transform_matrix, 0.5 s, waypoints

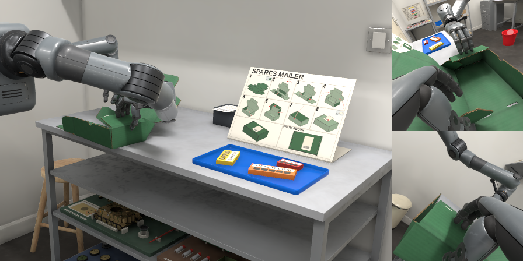R 493 -105 893, 4 46 -89, 7 89 46, 55, tips 17 11 123, 27 83 125, 6 83 125, -16 83 121. L 608 117 916, -34 2 -94, 4 100 0, 39, tips 17 -19 123, 26 -74 125, 6 -75 124, -15 -76 121. Base. Camera -569 -1278 1307, 75 60 -28, 63 -78 2
right matrix: -0.997 0.068 0.040 0.493 0.079 0.886 0.457 -0.105 -0.004 0.459 -0.889 0.893; gripper: 0.055; thumb: 0.017 0.011 0.123; index: 0.027 0.083 0.125; middle: 0.006 0.083 0.125; ring: -0.016 0.083 0.121
left matrix: -0.938 0.045 -0.344 0.608 0.041 0.999 0.019 0.117 0.344 0.003 -0.939 0.916; gripper: 0.039; thumb: 0.017 -0.019 0.123; index: 0.026 -0.074 0.125; middle: 0.006 -0.075 0.124; ring: -0.015 -0.076 0.121
base: 0.000 0.000 0.000

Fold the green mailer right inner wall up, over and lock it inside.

right matrix: -0.997 0.066 0.045 0.492 0.080 0.885 0.459 -0.105 -0.009 0.462 -0.887 0.892; thumb: 0.016 0.011 0.124
left matrix: -0.939 0.040 -0.340 0.604 0.035 0.999 0.022 0.118 0.341 0.009 -0.940 0.900; gripper: 0.030; thumb: 0.017 -0.024 0.123; index: 0.026 -0.070 0.124; middle: 0.006 -0.070 0.124; ring: -0.015 -0.071 0.121
